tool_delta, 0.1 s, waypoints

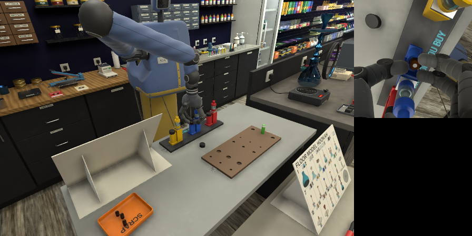R 57 552 950, -1 100 1, -85 -1 53, 13, tips 0 -18 158, 15 17 160, -15 17 160. Base. Camera 640, -3 48 88, 100 5 0

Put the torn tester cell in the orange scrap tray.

R500500508500500500501t500500501i500500500m500500501 B500500500
